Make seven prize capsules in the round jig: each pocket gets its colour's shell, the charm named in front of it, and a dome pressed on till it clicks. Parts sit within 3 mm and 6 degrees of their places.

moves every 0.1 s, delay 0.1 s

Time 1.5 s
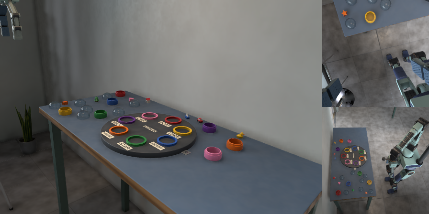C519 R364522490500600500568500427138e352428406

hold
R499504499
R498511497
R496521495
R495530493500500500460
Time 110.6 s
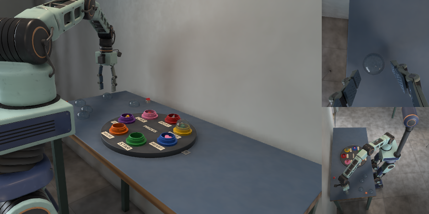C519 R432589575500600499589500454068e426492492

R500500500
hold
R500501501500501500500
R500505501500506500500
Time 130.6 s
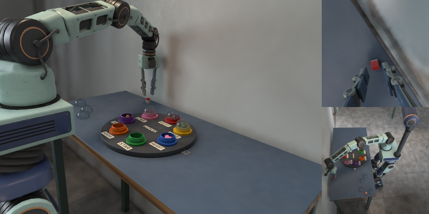C519 R487589562500600500592500539032e457496483

R499512501500497500500
R499513501500498500500
R500509500
R500505500
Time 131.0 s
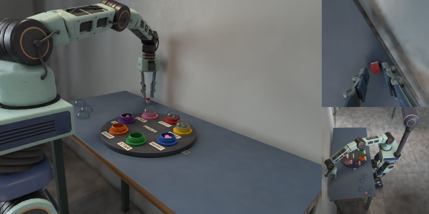C519 R487594563500600500591500541032e457499483

R500503500500500500481
R500502500
R500502500
hold
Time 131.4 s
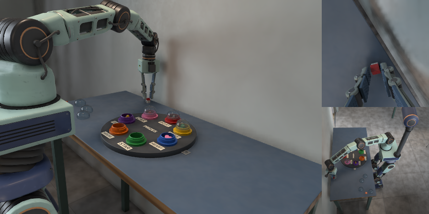C519 R487595563500600500591500541018e458500483

hold
hold
R500501500500500500493
hold
hold
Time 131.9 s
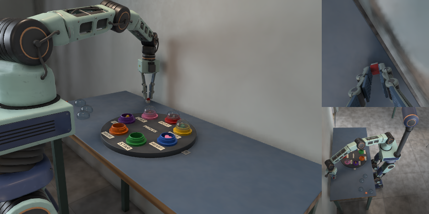C519 R487595563500600500591500541017e458500483

R499495496
R498490489500499500500
R496485479500498500500
R493486468500497500500
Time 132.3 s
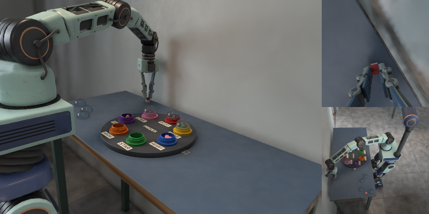C519 R486592559500600500591500542017e459490480

R490487459500496500500
R488488452500496500500
R488490451499496501500
R489491451498496501500
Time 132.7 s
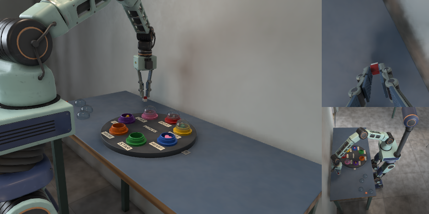C519 R482586541501600502588498547017e460468467

R489492450498496501500
R488493450499496500500
R488493450499496500500
R489493451499496501500
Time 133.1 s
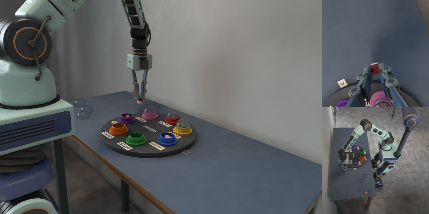C519 R477583520501600501585499552017e457453454

R489493450499496501500
R489492450499496501500
R489492451499497500500
R489493450499497500500
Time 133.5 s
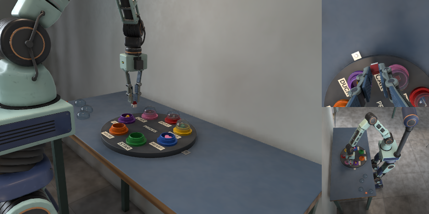C519 R472579498500600501582499557017e453442440

R489494451499496500500
R489495451498496501500
R489498450498496501500
R489501453499496500500
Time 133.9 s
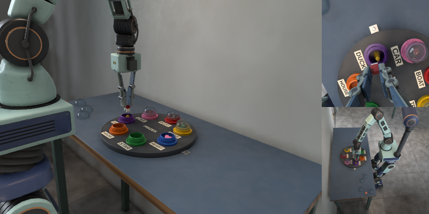C519 R467577477500600501579500562017e446434428

R491506461500496500500
R493510472499497500500
R497512485499498501500
R499510493
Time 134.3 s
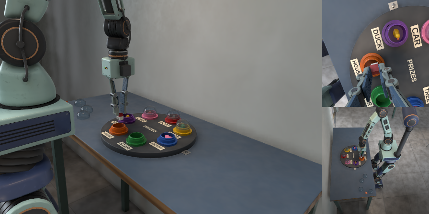C519 R464580461500600500575500566017e444433424

R500506497500499500500
hold
hold
hold
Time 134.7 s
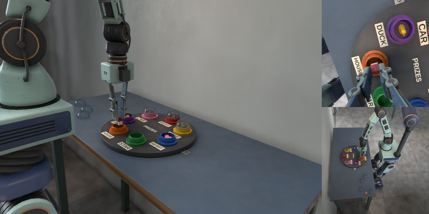C519 R463582461500600500575500567017e445433425

R499509501
R499517501
R499516501
R500510500
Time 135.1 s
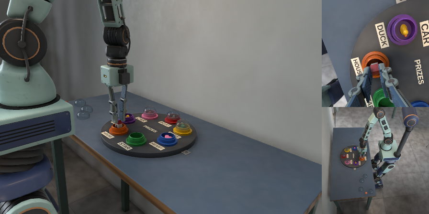C519 R463586461500600500575500566017e449436429

hold
R500501500500500500510
R500500500500500500509
hold
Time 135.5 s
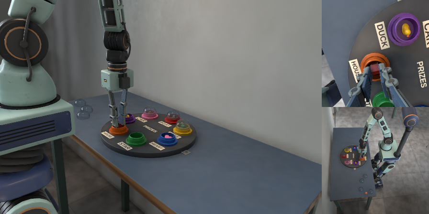C519 R463588461500600500575500566020e450436430

hold
hold
hold
R497495502500505500500
R494490505500510500500
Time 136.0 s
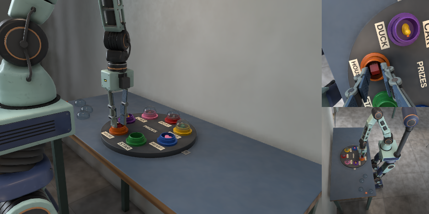C519 R463588461500600500575500566027e449436430

R487488512500515500500
R481489520500518500540
R474493526500519500540
R471496529500519500540
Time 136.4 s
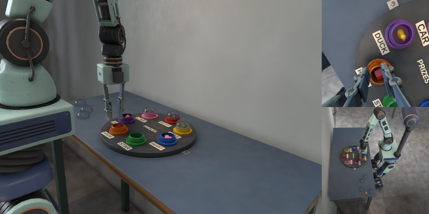C519 R457583467500600500589500546031e441434432

R470499530500519501500
R469501530500520501500
R470503530500520500500
R469504530501519500500
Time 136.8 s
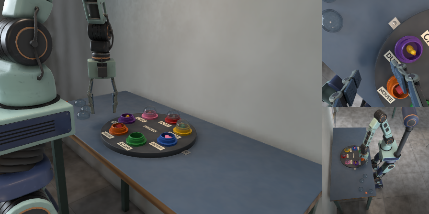C519 R443583480500600499598500518067e434435441

R469504530501519501500
R469504530501520501500
R470505530500519501500
R470506529500519500500
